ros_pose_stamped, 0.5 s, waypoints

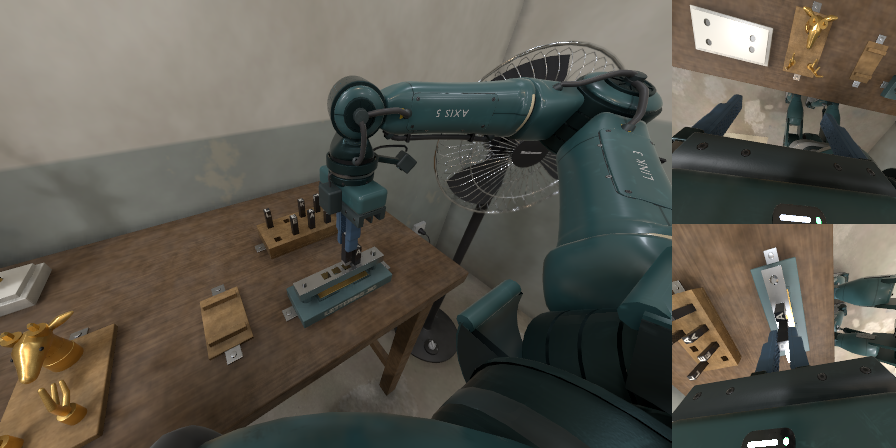R 350 -216 927, 0 1 -100, -100 0 0, 13. L 309 280 1091, 0 0 -100, 0 -100 0, 110. Base. Head -31 38. Camera 103 -44 1196, 68 -41 -62, -51 -86 0
right_pose: {position: {x: 0.3502, y: -0.2158, z: 0.9267}, orientation: {x: -0.706, y: 0.708, z: 0.003, w: 0.005}}
right_gripper: {position: 0.0135}
left_pose: {position: {x: 0.3086, y: 0.2798, z: 1.0910}, orientation: {x: 1.000, y: 0.000, z: 0.000, w: 0.000}}
left_gripper: {position: 0.1100}
base: {forward: 0.0000, left: 0.0000, turn_left: 0.000}
head: {pan: -0.540, tilt: 0.663}

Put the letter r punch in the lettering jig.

right_pose: {position: {x: 0.3504, y: -0.2156, z: 0.9142}, orientation: {x: -0.710, y: 0.704, z: 0.004, w: 0.002}}
right_gripper: {position: 0.0005}
left_pose: {position: {x: 0.3086, y: 0.2799, z: 1.0909}, orientation: {x: 1.000, y: 0.000, z: 0.000, w: 0.000}}
base: {forward: 0.0000, left: -0.0001, turn_left: 0.000}
head: {pan: -0.532, tilt: 0.660}
